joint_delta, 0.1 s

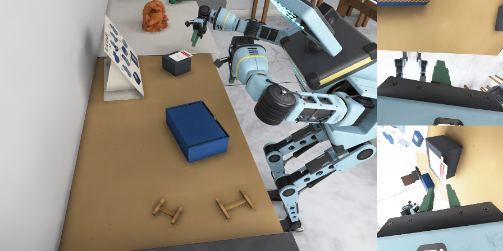R joints 91 65 -36 51 127 -95 9, 567 -520 122, 35 82 -45, -18 -42 -89, 30. L joints 136 18 -83 103 105 -77 88, 442 -49 168, 1 -34 -94, 2 -94 34, 0. Torso joints 308. Base. Camera 722 1010 841, -7 -75 -66, -100 7 3

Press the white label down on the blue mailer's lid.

R456460527445548506443500 L500500500500500500500501 B500500500
